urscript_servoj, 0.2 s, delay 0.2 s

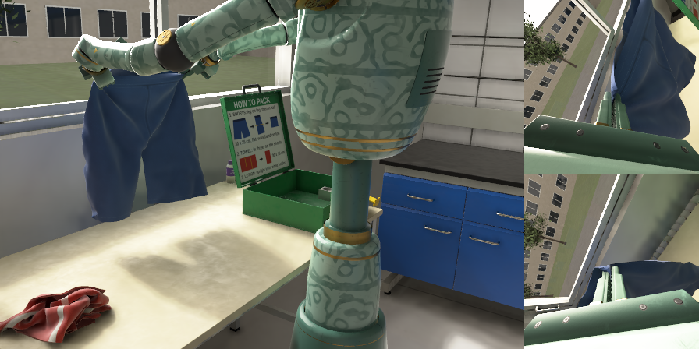R joints 74 20 -91 66 32 -56 145, 707 -134 544, 88 -1 -48, -38 -63 -67, 3. L joints 55 21 -31 43 108 -52 -116, 709 203 550, 68 -64 -36, -54 -10 -84, 4. Torso joints 732. Base. Camera -516 1165 684, 54 -80 -27, -82 -57 3
servoj([1.2921, 0.3431, -1.5883, 1.1530, 0.5511, -0.9794, 2.5320]) # right
rq_move(247) # right
servoj([0.9601, 0.3646, -0.5333, 0.7507, 1.8914, -0.9115, -2.0213]) # left
rq_move(246) # left
set_torso([0.732])
set_base([0.000, 0.000, 0.0000])

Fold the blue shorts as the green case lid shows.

servoj([1.2918, 0.3446, -1.5877, 1.1582, 0.5490, -0.9834, 2.5351]) # right
rq_move(243) # right
servoj([0.9562, 0.3684, -0.5327, 0.7592, 1.8906, -0.9089, -2.0199]) # left
rq_move(248) # left
set_base([0.000, 0.000, 0.0002])
